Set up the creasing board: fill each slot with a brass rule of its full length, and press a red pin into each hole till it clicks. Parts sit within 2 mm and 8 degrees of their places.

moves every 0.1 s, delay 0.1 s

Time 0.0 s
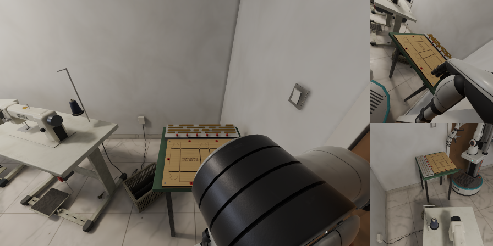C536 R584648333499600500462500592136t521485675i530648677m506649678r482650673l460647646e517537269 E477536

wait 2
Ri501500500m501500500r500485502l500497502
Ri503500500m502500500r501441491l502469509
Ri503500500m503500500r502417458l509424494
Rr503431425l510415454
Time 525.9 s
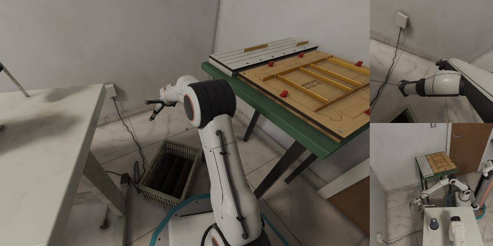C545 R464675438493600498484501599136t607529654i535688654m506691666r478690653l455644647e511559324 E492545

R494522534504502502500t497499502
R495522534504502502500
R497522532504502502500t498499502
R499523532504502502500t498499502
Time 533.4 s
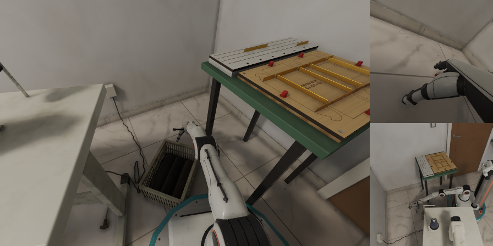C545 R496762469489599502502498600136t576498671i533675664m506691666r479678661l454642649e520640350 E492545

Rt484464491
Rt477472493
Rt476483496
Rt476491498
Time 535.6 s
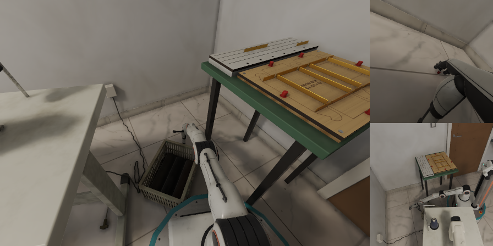C545 R496767467490599501501500600136t524455662i533675664m506691666r479678661l456641649e521647349 E492545

R501502495499500500500
R501500495498500500500
R501499494
R501499494499500500500
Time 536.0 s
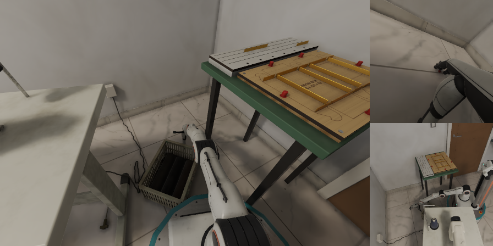C545 R496768465490599499501501600136t524455662i533675664m506691666r479678661l456641649e521644349 E492545

R501499494498500500500m499499501
R501499494m499498501
R500498495498500500500m500499500
R500498495m501500500
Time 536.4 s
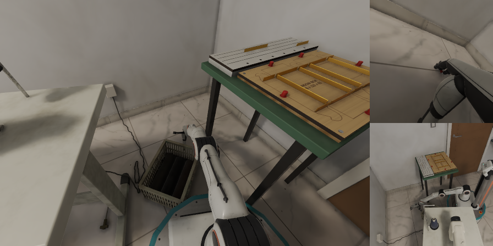C545 R496768463490599497501503600136t524455662i533675664m505690667r479678661l456641649e521641350 E492545

R500498494
R501498494499500500500m500501500
R501497495
R501498494498500500500
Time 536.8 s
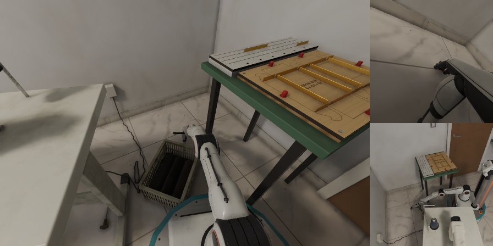C545 R497768460490599495501505600136t524455662i533675664m506691666r479678661l456641649e520637351 E492545

R501498494
R501497495498500500500
R500498496
hold
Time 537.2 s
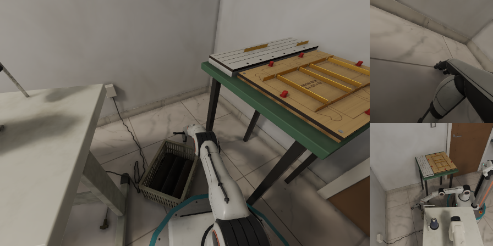C545 R497767458490599493501507600136t524455662i533675664m506691666r479678661l456641649e520634351 E492545

R500499499
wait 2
R500495500
R500491500
R499484501
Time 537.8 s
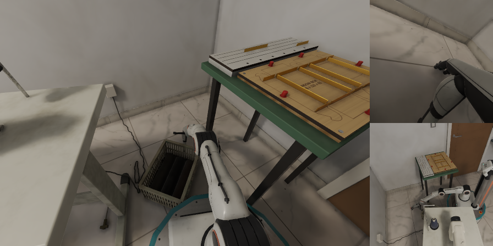C545 R497767458490599493501507600136t524455662i533675664m506691666r479678661l456641649e520633351 E492545

R498480501498500500500
R496476503
R495474504498500501500
R495476504
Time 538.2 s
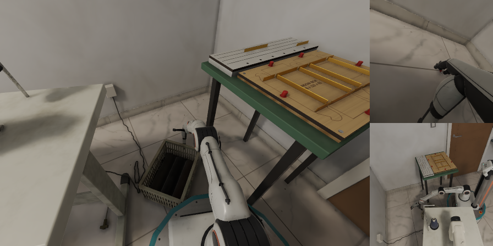C545 R496758459490599491501509600136t524455662i533675664m506691666r479678661l456641649e520624352 E492545

R496480504499500500500
R497489502
hold
hold
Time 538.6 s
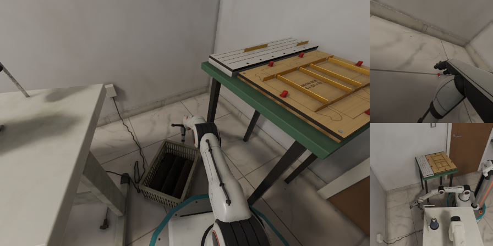C545 R494751460490599490501510599136t524455662i533675664m506691666r479678661l456641649e519621352 E492545

hold
Ri500504497
Ri501506496
hold
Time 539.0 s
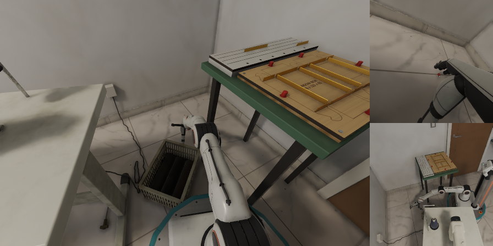C545 R494751460490599490501510599136t524455662i533679661m506691666r479678661l456641649e519621352 E492545

hold
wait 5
R505503503502499498500
R511507507503498495500
R514513509504497493500
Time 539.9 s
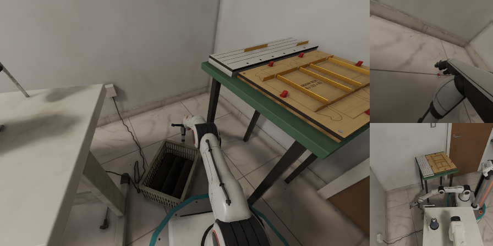C545 R496752461492599492500509600136t524455662i534681660m506691666r479678661l456641649e520624352 E492545

R515516511506497492500
R514521509505498493500
R511521508504498495500
R506518505503499496500
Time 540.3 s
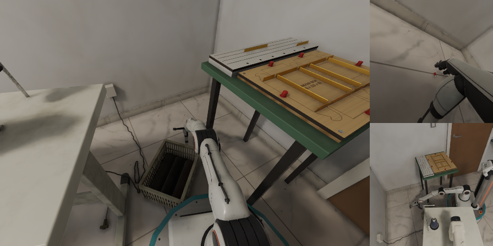C545 R502759465502600497497503600136t524455662i534681660m506691666r479678661l456641649e520633352 E492545

R503513503
R501506502
hold
R500499501501499500500
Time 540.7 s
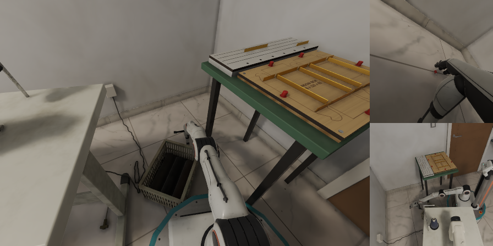C545 R504765467505600499497501600136t524455662i534681660m506691666r479678661l456641649e521642350 E492545

R499499500
hold
hold
R499500499500502501500
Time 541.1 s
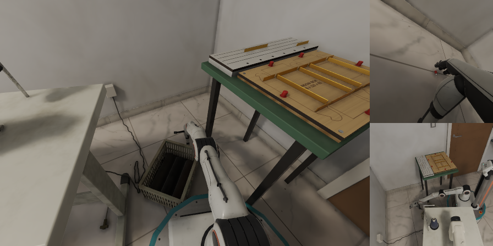C545 R504765467505600500496500600136t524455662i534681660m506691666r479678661l456641649e521642350 E492545

R498502499500503502500
R497504499501503502500
R497504499501503502500
R497504499500503503500
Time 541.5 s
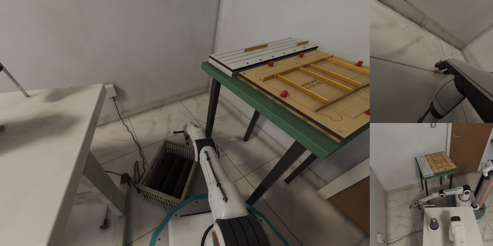C545 R503767467503600500499500600136t524455662i534681660m506691666r479678661l456641649e520644349 E492545

R498504500500503502500
R499504500
R499504499
R500503499
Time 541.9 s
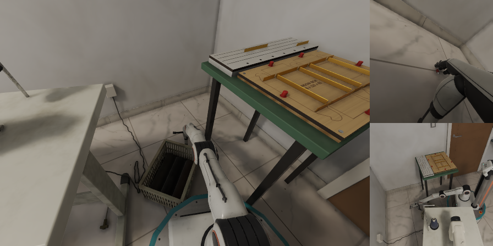C545 R502769467501600500503500600136t524455662i534681660m506691666r479678661l456641649e520648348 E492545

R501503499500500501500
R501503499
R500499500500500500500m500499500
R499497499
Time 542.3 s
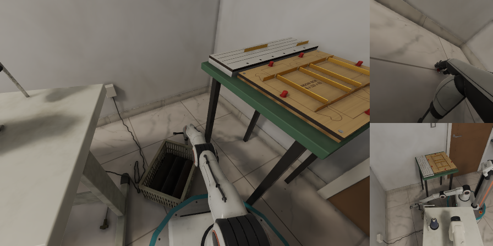C545 R502771467500600500503500600136t524455662i534681660m505692665r479678661l456641649e520651347 E492545

Rm502496501
hold
Rm501498501
Rm500500501
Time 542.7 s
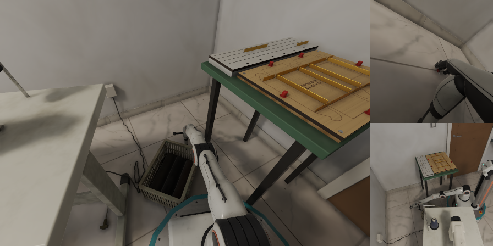C545 R502770467500600500503500600136t524455662i534681660m507689666r479678661l456641649e520649348 E492545

Rm499499502
Rm498499503
Rm497500502
Rm497500501
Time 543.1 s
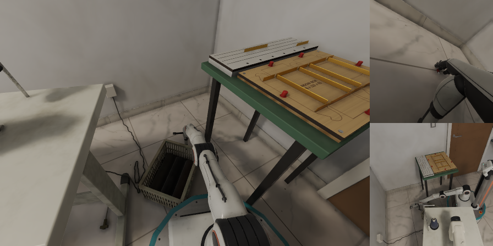C545 R502770467500600500503500600136t524455662i534681660m505690667r479678661l456641649e520649348 E492545

Rm499500499
Rm502503496
Rm504506494
Rm506505495
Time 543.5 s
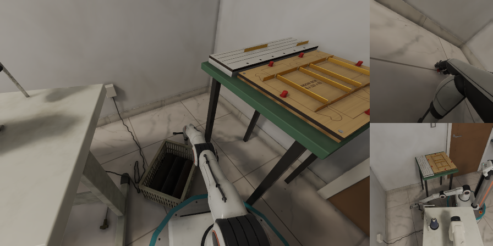C545 R502770467500600500503500600136t524455662i534681660m505693665r479678661l456641649e520649348 E492545

Rm502498501
Rm499495504
hold
Rm498498502
